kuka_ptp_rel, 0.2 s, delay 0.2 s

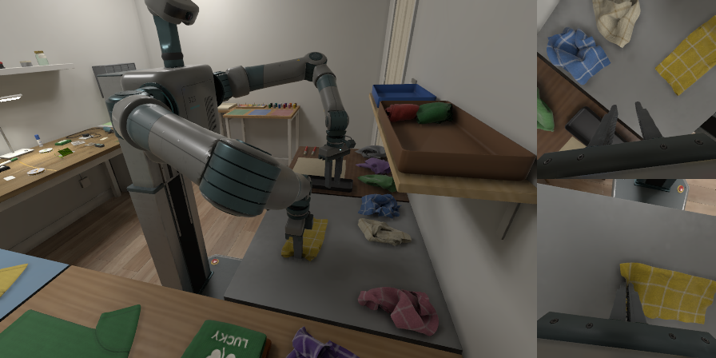R joints 88 33 -123 117 -110 57 -89, 479 -146 773, 0 7 -100, 2 100 7, 3. L joints 100 35 -124 109 -91 61 32, 561 192 862, 0 0 -100, -64 -77 0, 41. Torso joints 724. Camera 591 -768 1377, -27 85 -46, 96 28 -5

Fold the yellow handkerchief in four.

R: PTP_REL {A1 0.02, A2 0.04, A3 -0.02, A4 -0.05, A5 0.01, A6 -0.01, A7 -0.12}
R: GRIP(0.0)
